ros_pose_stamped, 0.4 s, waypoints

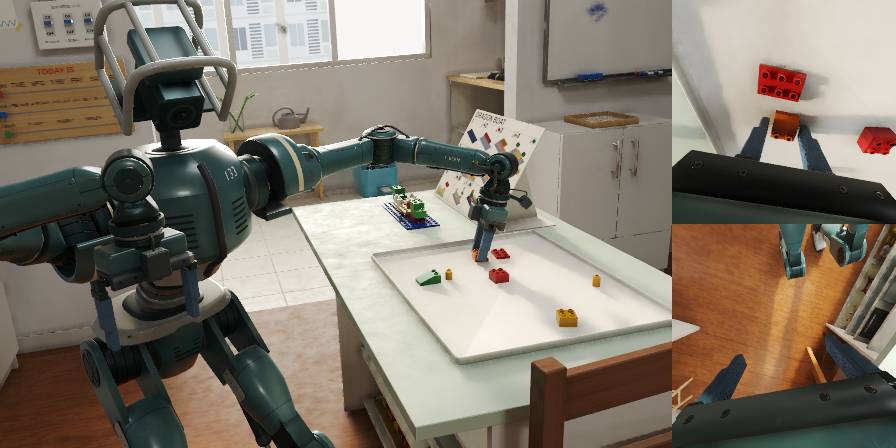R 343 -237 182, 0 0 -100, 0 100 0, 110. L 313 593 23, -16 -18 -97, 74 -67 0, 41. Base. Camera 1091 -579 558, -70 65 -31, 69 72 -7
right_pose: {position: {x: 0.3426, y: -0.2368, z: 0.1818}, orientation: {x: 0.000, y: -1.000, z: 0.000, w: 0.000}}
right_gripper: {position: 0.1100}
left_pose: {position: {x: 0.3133, y: 0.5925, z: 0.0227}, orientation: {x: 0.907, y: 0.403, z: -0.111, w: 0.050}}
left_gripper: {position: 0.0406}
base: {forward: 0.0000, left: 0.0000, turn_left: 0.000}

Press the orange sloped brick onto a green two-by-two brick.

right_pose: {position: {x: 0.3425, y: -0.2369, z: 0.1820}, orientation: {x: 0.000, y: -1.000, z: 0.000, w: 0.000}}
left_pose: {position: {x: 0.3133, y: 0.5926, z: 0.0226}, orientation: {x: 0.907, y: 0.403, z: -0.111, w: 0.050}}
left_gripper: {position: 0.0006}
base: {forward: -0.0001, left: 0.0000, turn_left: 0.000}
